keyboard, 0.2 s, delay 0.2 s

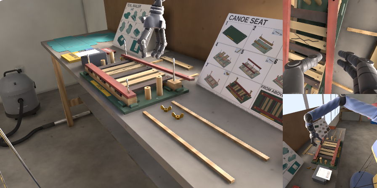R 16 328 1111, -22 97 -13, 73 25 63, 47, tips 0 -36 177, 15 34 178, -15 34 178. Base. Camera 1244, -3 43 90, 100 8 0

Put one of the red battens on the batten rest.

> a2 f16 s2 x6 index 0 -1 0 middle 0 -1 0
